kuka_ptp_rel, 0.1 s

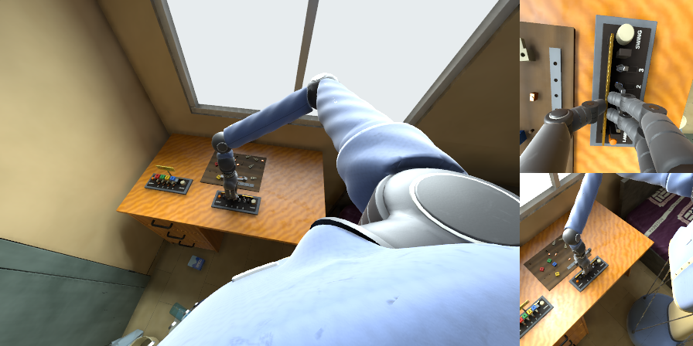R joints 77 36 -110 106 -66 -16 18, 625 -162 813, -4 1 -100, -77 63 3, 0, tips 0 -11 176, 15 10 178, -15 10 178. Torso joints 859. Base. Head -30 53. Camera 122 -44 1666, 52 -30 -80, -50 -87 0

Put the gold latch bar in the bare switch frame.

PTP_REL {A1 -0.17, A2 0.24, A3 -0.07, A4 0.19, A5 0.38, A6 -0.71, A7 0.00}
